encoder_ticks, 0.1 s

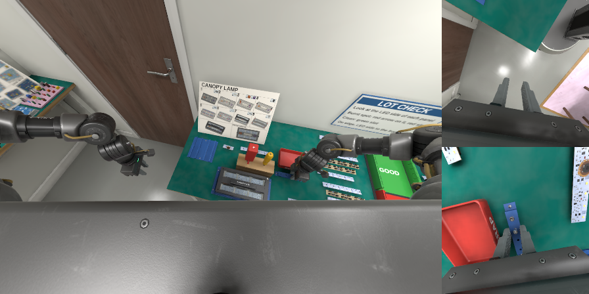R joints 64 54 -116 103 -46 -25 58, 356 -381 29, 0 0 -100, -97 25 0, 20. L joints 80 55 -118 124 -61 -24 -116, 352 349 141, 0 0 -100, -100 -1 0, 27. Torso joints 864. Base. Camera 115 0 781, 48 0 -88, 0 -100 0
2773,2658,728,3224,1528,1766,2705,20,2961,2673,705,3454,1349,1775,730,27,864,0,0,2048

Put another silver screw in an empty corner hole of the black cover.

2772,2658,729,3224,1528,1766,2708,0,2961,2673,705,3454,1349,1775,730,27,864,0,0,2048
